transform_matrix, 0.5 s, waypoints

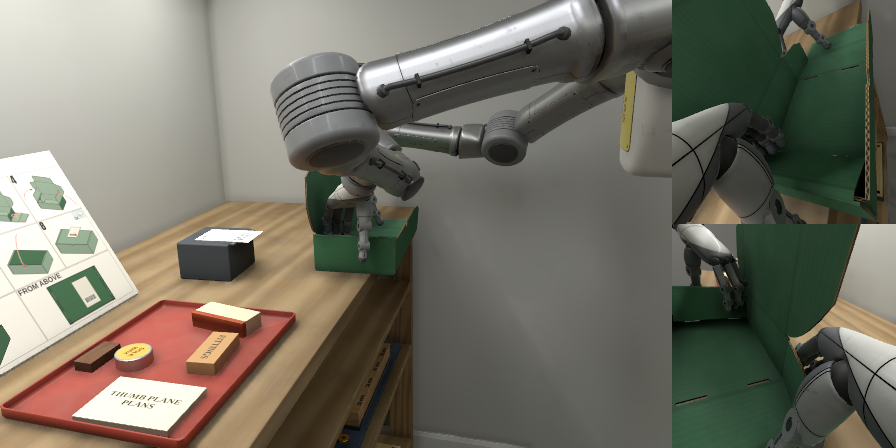R 685 -239 876, -34 33 -88, 50 86 12, 104, tips 9 -11 133, 25 113 135, 7 113 136, -11 113 131. L 580 21 899, 1 0 -100, -78 63 -1, 86, tips 10 0 134, 25 -102 136, 7 -101 136, -12 -104 131. Base. Camera 125 950 1226, 45 -85 -26, -89 -46 -4
right matrix: -0.797 0.496 -0.345 0.685 0.394 0.860 0.325 -0.239 0.458 0.124 -0.880 0.876; gripper: 0.104; thumb: 0.009 -0.011 0.133; index: 0.025 0.113 0.135; middle: 0.007 0.113 0.136; ring: -0.011 0.113 0.131
left matrix: -0.626 -0.780 0.011 0.580 -0.780 0.626 -0.004 0.021 -0.004 -0.011 -1.000 0.899; gripper: 0.086; thumb: 0.010 0.000 0.134; index: 0.025 -0.102 0.136; middle: 0.007 -0.101 0.136; ring: -0.012 -0.104 0.131
base: 0.000 0.000 0.000

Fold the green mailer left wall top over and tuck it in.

right matrix: -0.826 0.456 -0.332 0.681 0.329 0.867 0.373 -0.237 0.458 0.199 -0.866 0.859; gripper: 0.093; thumb: 0.013 0.013 0.138; index: 0.027 0.102 0.138
left matrix: -0.935 -0.352 -0.044 0.579 -0.354 0.922 0.154 0.042 -0.014 0.160 -0.987 0.899; gripper: 0.074; thumb: 0.011 -0.007 0.134; index: 0.025 -0.095 0.136; middle: 0.006 -0.100 0.136; ring: -0.012 -0.105 0.132
